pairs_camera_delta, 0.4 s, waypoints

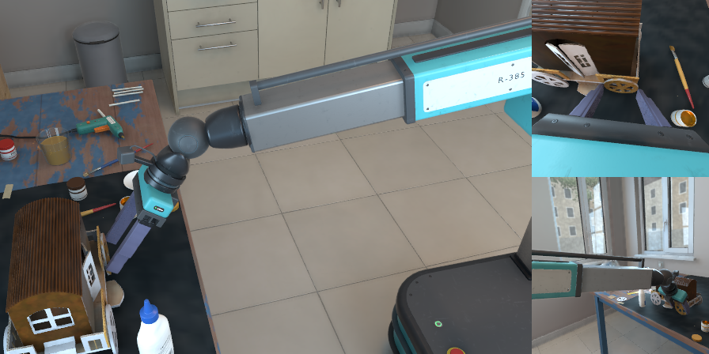R -285 138 1044, -57 77 29, -26 -50 82, 77. Camera 806, 0 -78 -63

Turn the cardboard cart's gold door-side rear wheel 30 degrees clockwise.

position x=+0 y=+1 z=+0 rotation rx=-11.1 ry=+2.0 rz=-2.5 grip=-2
